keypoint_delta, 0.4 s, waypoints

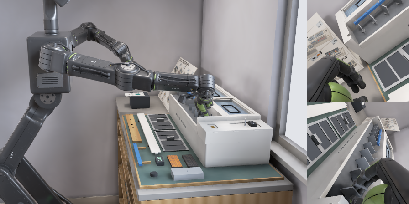R 222 479 1523, 33 92 20, -26 -12 96, 1, tips 14 39 123, 23 55 125, 6 55 125, -10 43 56, -22 42 51. L -71 457 2035, 0 100 0, -99 0 -16, 11, tips 15 -34 124, 23 -60 125, 6 -60 125, -10 -40 66, -21 -40 59. Base. Camera 639, 0 26 97, 100 -1 0

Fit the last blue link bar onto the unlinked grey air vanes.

R499481501504502482496498514t501490501i501509500m500509500r500497508l500497505 L500500500496500499505500500t500499500i500501500m500501500r500500500l500500500 B500500500
